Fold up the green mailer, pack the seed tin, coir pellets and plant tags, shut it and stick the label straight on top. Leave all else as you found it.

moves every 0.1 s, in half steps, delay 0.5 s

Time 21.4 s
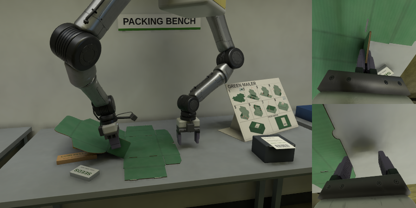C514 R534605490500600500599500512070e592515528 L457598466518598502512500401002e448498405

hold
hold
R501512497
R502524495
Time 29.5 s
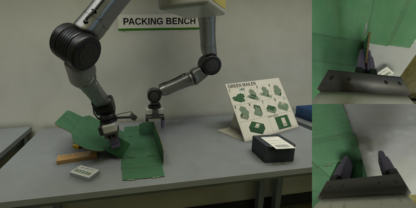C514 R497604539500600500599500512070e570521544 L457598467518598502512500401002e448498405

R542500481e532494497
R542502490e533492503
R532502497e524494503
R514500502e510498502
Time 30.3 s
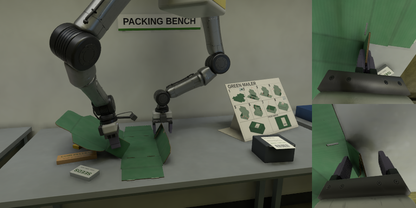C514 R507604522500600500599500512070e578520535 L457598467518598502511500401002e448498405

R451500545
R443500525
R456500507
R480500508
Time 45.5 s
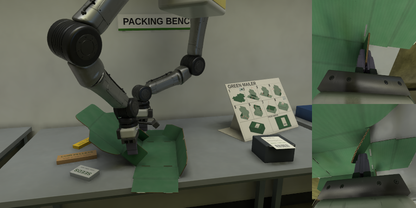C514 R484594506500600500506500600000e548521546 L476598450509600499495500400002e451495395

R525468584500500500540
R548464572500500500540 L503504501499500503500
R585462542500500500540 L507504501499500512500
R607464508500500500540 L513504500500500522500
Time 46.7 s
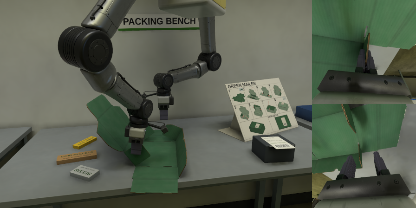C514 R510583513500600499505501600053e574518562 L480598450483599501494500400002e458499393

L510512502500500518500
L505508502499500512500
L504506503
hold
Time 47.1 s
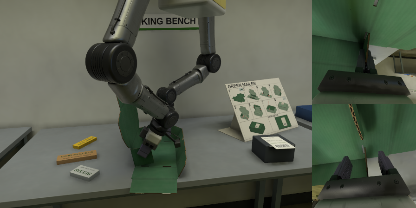C514 R512601509500600500506500600070e571520555 L485600449444583502495500400003e472508397

hold
R500512500500500500460 L501504502500500496500
R497522499500500500460 L501504502499500494500
R495522498500500500460 L499504503499500494500
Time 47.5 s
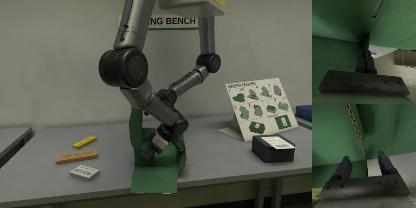C514 R512601509500600499506501600070e571520554 L487601449433574503495499400002e479512400

R493514499500500500461 L499504503499500494500
R490510503
R484506504 L501504502
R481508503
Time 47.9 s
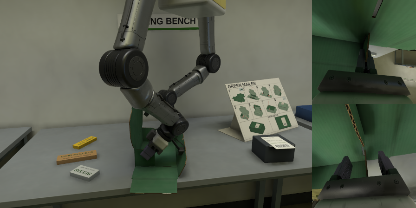C514 R512603509500600500506500600070e571520554 L487601449433574503495500400002e480512400

R480510501
R482510500
R484510504
R481510503
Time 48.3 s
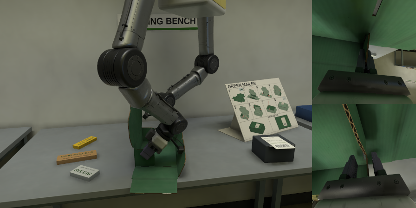C514 R510606509500600499506501600035e568520552 L486601449435576503495500400002e479512400

R481510503
R489508501
R496502502
hold
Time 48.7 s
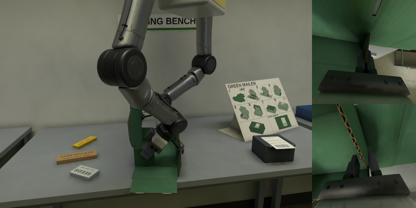C514 R506607509500600499505501600027e564521551 L486601449435576503495500400002e479512400

hold
hold
R500502500500500500472
hold
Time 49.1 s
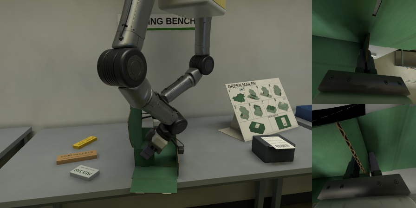C514 R502609509500600500506500600027e561521549 L486601449435576503495500400002e479512400

hold
R503500501
hold
hold
hold
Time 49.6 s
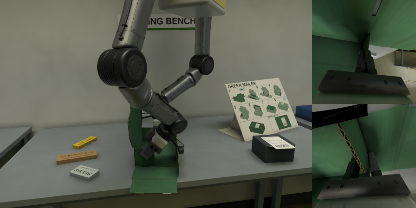C514 R502609509500600500506500600027e561521549 L486601449435576503495500400002e479512400

hold
L502500499500500500500
hold
hold
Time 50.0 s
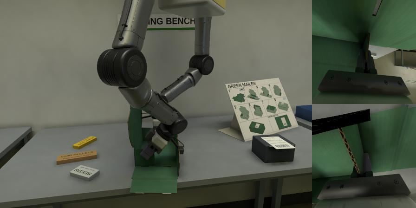C514 R502609510500600500506500600003e561521549 L486601449435576503495500400002e479512400

hold
L498500501500500500540
R502504499 L501502502499500498540
R502508499 L501504502499500498540
L502504504498500496540
L505500502499500498540
L515482499500500500540
L531462495500500500540
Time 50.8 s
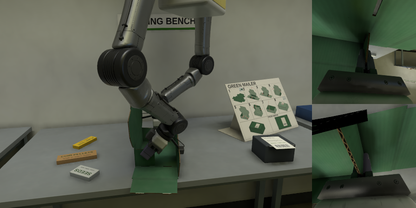C514 R502609510500600500506500600003e561521549 L487601449435576503495500400002e479512399

L546444497499500498539
R499508503 L556436496502498499500
R484508517500496500500 L557440489506484495500
R461508538500490500500 L552450478511466490500
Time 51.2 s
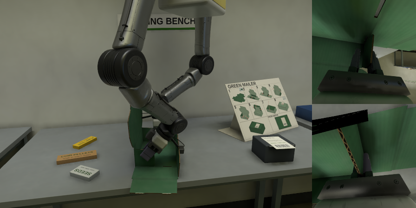C514 R502609510500600500506500600003e561521549 L487601450436576503495499400026e479512400

R427508572500484500500 L546454476516452487500
R406508596500478500500 L550456483521442485500e535492471
R397508605500476500500 L560462503524434481500e544500484
R399508602501476502500 L561470527526428480500
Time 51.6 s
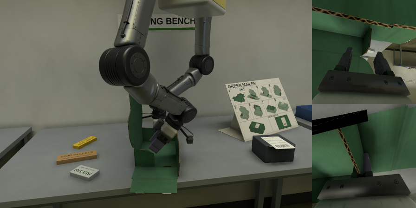C514 R502609510500600500506500600003e561521549 L497589449437577502497500400062e481511395

R420506584501480502500 L558484556527422477500
R444506561501486502500 L548498576528420476500
R472506533 L540516585528418476500
R489506513 L535530581528418476500
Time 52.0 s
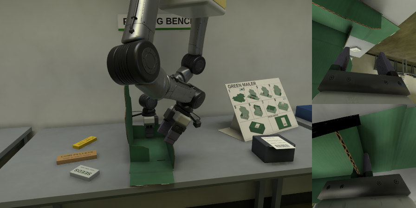C514 R487609523501600500492501600003e551520555 L508579445446584491533511406070e487509389

L529550564528422476500
L519564546527426477500
L508572525524432481500e524500508
L504574512522440482500
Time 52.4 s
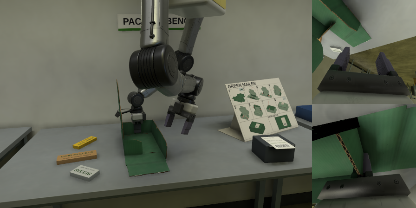C514 R472609538501600500480500598003e536517561 L519577457469594484579517442070e500512391

L499578503514462488500
L495578498506482495500
L469550489
L443518477
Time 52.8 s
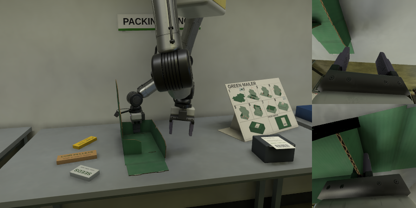C514 R472609539501600500480500598003e535516561 L524588469492599492600508496070e511514398

L429500485
L431500502
L442500523
L453500536
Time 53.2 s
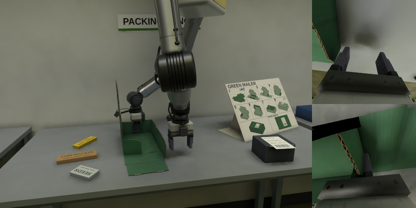C514 R472609538501600500480500598003e535516561 L524604470500600499598500521070e514515401

L466500547
L477500550
L484500556502500499500
L491500556
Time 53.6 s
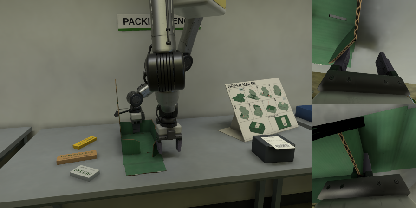C514 R471609539501600500481500598003e535516561 L510605468500600499598500521070e507515399

L496500558
L503500555
R503506501 L511500548
L514500540
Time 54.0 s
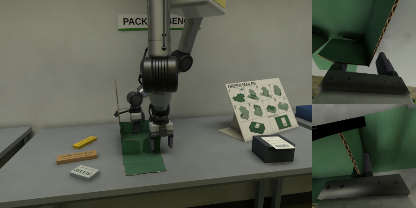C514 R471609539501600500481500598003e535516561 L504605478500600499598500521070e503518406

L517500529
L515500519e502504517
L511500508e499502507
L503500501
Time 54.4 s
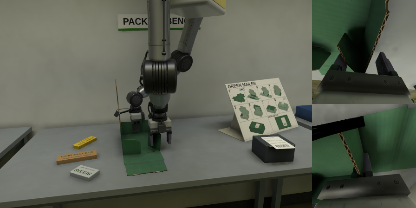C514 R471609539501600500480500598003e535516561 L503605489500600500598500521070e503520416

L494500483
L484500465
L480500443
L481500429
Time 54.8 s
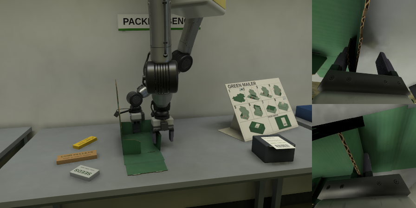C514 R471609539501600500480500598003e535516561 L506605495500600500598500521070e505521422

L485500415
L487500410500498500500
L491500417500488500500
L498500427498474501500
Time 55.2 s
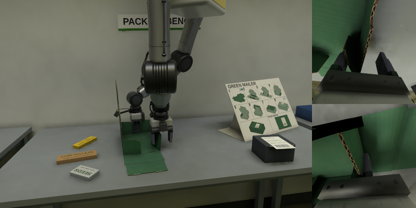C514 R471609539501600500480500598003e535516561 L504605490500600500598500521070e504521419

L501498436500456500500
L501498436500442500500
L496500432500430500500e539476453
L495500429500424500500e541474454
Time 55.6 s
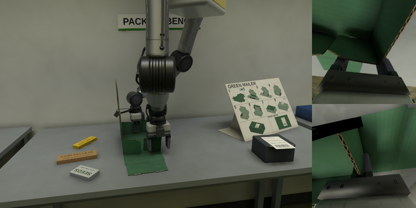C514 R471609539501600500480500598003e535516561 L501605473500600500598500522070e501517405

L489498422498420501500e547470456
L489498422498416501500e551468460
L489500422501418502500
L488502425501422502500
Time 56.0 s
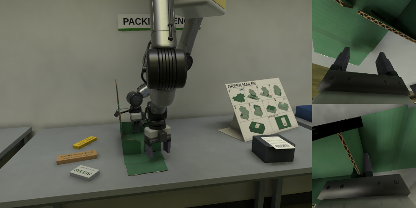C514 R471609539501600500480500598003e535516561 L501604460500600500585500553070e506513393

L487502432500426500500
L485506440500434500500
L481520447500448500500
L477530456498464501500
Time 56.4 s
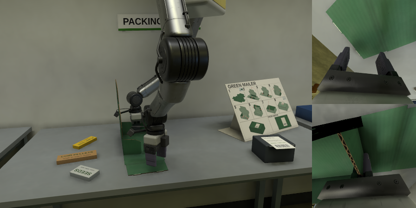C514 R471609539501600500480500598002e535516561 L498604444500600500541500591070e516507384

L484522474498482501500
hold
hold
L500500500
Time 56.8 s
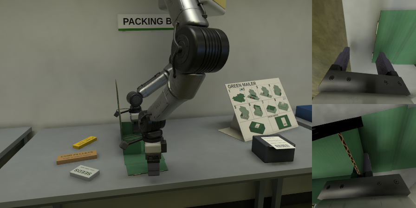C514 R471609539501600500480500598003e535516561 L495605430500600500491500600070e525502380

hold
L496508500
L495516503
L496518502
L499516503500502500500
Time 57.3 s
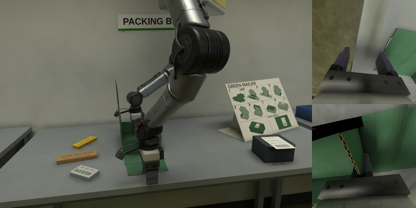C514 R471609539501600500480500598002e535516561 L493609425500600499479501598070e526502381

L500510504
L498502514
L498500517
L497498515
L497494513
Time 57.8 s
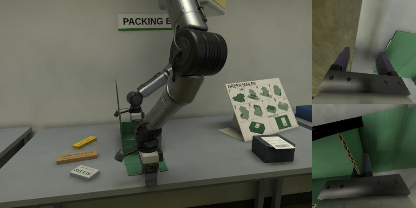C514 R471609539501600500480500598002e535516561 L492611426500600499479501598070e525504382

L497490513504500500500
L498488510513500503500
L498488510521500505500
L497488513528500506500
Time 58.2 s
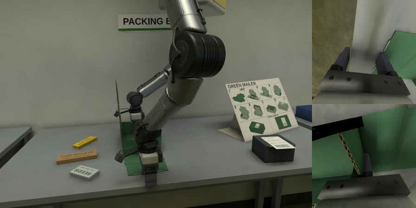C514 R471609539501600500480500598003e535516561 L492612427500600499480501598069e524505384

L498486517533500508500
R503506496498500501500 L497486520536500508500
L497484524538500508500
L495486530535500507500
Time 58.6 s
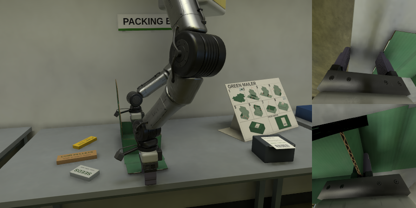C514 R471609539501600500480500598003e535516561 L492611428500600501480498598069e524504383

L492488533530500505500
L492488538521500505500
L492486540
L494484541497500499500
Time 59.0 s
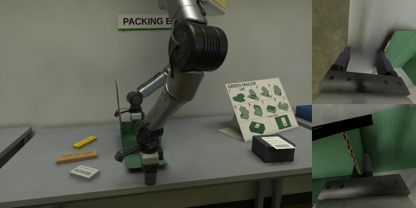C514 R471609539501600500480500598003e535516561 L491608430495597522481478596068e523500377

L492482538487500496500
L492472536477500494500e531516529
L488462538469500493500
L484450544465500493500
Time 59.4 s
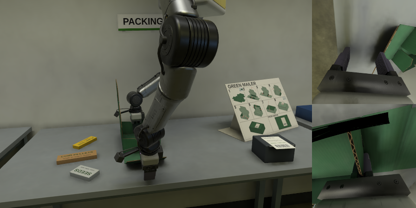C514 R471609540501600500480500598004e535516561 L490605434491591540482459589069e517498373

L483444549462500492500
L479442560461498495500
L478446570466498495500
L479460576480500497500
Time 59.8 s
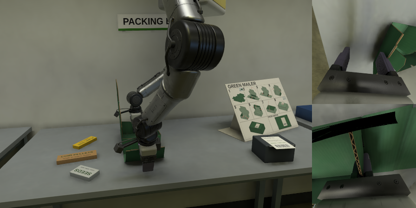C514 R471609540501600500480500598004e535516561 L489601442494594534482465592070e522500377

L477476577492500497500
L479496576
L480510578
L483524572
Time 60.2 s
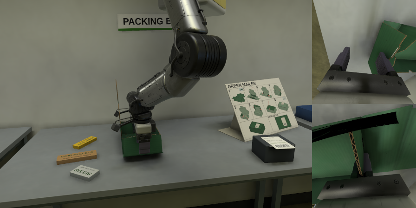C514 R471609539501600500480500598003e535516561 L486590452498600509481491598070e525506387

L486534559
L492540536
L497542513
L501540493e489504506
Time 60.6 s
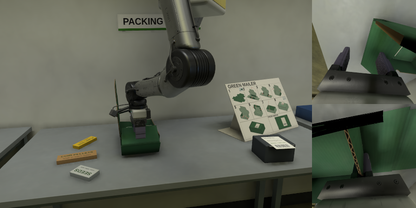C514 R471609539500600500481500598003e535516561 L481585468501600500480500598070e522514402

L508536485
L530534489
L553530498
L547520500
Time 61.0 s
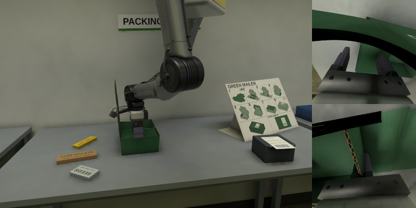C514 R471609540500600500481500598003e535516561 L478591481500600500480500598070e519519414

hold
hold
hold
R502500499500500500500
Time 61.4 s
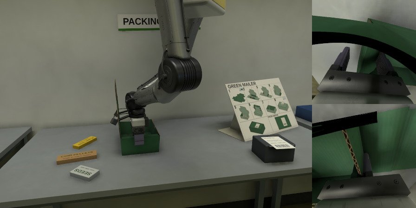C514 R471609539500600500481500598003e535516561 L480599479500600500480500598070e518519415

hold
hold
R498500501
R498500501500500500510 L500502500498500501460
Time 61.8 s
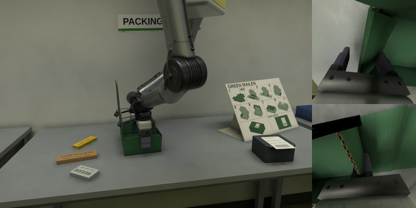C514 R471609539500600500479500598003e535516561 L486601480500600500480500598070e522519416

R500502500500500500506 L502506499498500501460
R500506500 L503510496498502501460
R503508501 L502512495500502500460
L500512496500502500460
R504508498 L501512497500500500462
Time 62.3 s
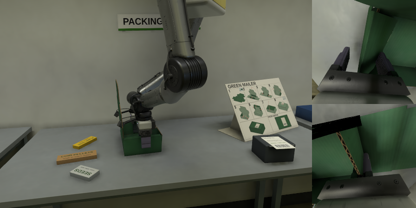C514 R471609539500600500479500598003e535516561 L486601480500600500480500598070e522519415

L501512497
L502510495
L501510497
L500508504
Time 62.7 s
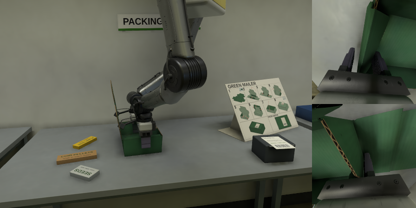C514 R471609539500600500479500598007e535516561 L486603479500600500481500598043e522519416

hold
L499506507500502500494
hold
hold
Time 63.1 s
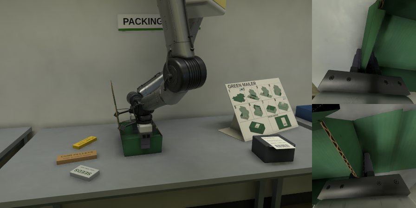C514 R471609539500600500479500598007e535516561 L486604478500600499480501598015e521519416

R504508503
hold
hold
hold
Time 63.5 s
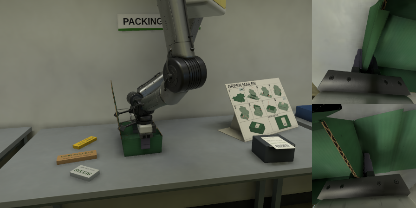C514 R471609539500600500479500598007e535516561 L486605478500600499480501598012e521519416

hold
hold
hold
R504508500 L503512505
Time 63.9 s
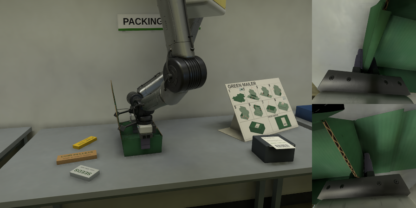C514 R471609538500600500479500598007e535516561 L486605478499600499480501598010e521519416

R506508495 L507518501500500500500
L506522499
L506522499501500497503
L506522499501500497497
